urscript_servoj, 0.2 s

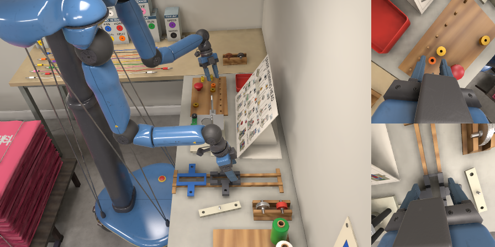R joints 3 -3 98 1 -75 -3, 492 -232 76, 34 0 -94, 0 -100 0, 74. L joints 43 5 86 25 -97 -101, 413 399 70, 21 -37 -90, -87 -50 0, 38. Torso joints 755. Base. Camera 453 -1087 1175, -10 71 -69, 99 6 -9
servoj([0.0514, -0.0551, 1.7139, 0.0191, -1.3133, -0.0561]) # right
rq_move(54) # right
servoj([0.7508, 0.0958, 1.5002, 0.4346, -1.6921, -1.7639]) # left
rq_move(151) # left
set_torso([0.755])
set_base([0.000, 0.000, 0.0000])

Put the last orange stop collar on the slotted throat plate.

servoj([0.0504, -0.0545, 1.7131, 0.0182, -1.3135, -0.0551]) # right
servoj([0.7499, 0.0939, 1.5024, 0.4314, -1.6893, -1.7605]) # left
set_base([0.000, 0.000, -0.0001])
